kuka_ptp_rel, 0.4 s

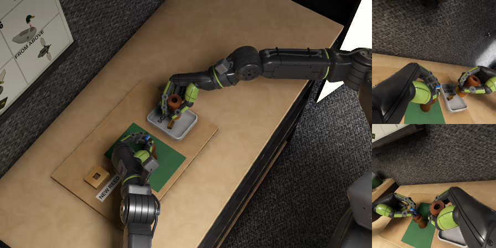R joints 49 56 -50 102 77 -38 58, 556 -163 887, 7 79 -61, 100 -9 -1, 0, tips 15 38 123, 24 52 124, 6 52 124, -10 45 57, -22 42 51. L joints 62 27 -73 90 -131 26 -93, 568 -78 869, -2 -87 -50, -100 5 -4, 1, tips 16 -39 124, 24 -56 125, 6 -56 125, -11 -42 56, -22 -42 51. Torso joints 317. Base. Camera 201 418 2006, 23 -44 -86, -86 -51 3

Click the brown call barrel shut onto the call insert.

R: PTP_REL {A1 4.07, A2 -3.21, A3 0.01, A4 0.65, A5 -0.86, A6 -3.76, A7 6.91}
R: GRIP(0.2)
L: PTP_REL {A1 0.00, A2 0.10, A3 0.03, A4 0.13, A5 -0.01, A6 0.04, A7 0.03}
L: GRIP(14.1)
L: SET_thumb({thumb_x -1.3, thumb_y 17.1, thumb_z 2.8})
L: SET_index({index_x 1.2, index_y -13.7, index_z 2.0})
L: SET_middle({middle_x 0.3, middle_y -13.1, middle_z 2.1})
L: SET_ring({ring_x 0.1, ring_y 0.1, ring_z 1.7})
L: SET_little({little_x 0.3, little_y 1.0, little_z 1.5})
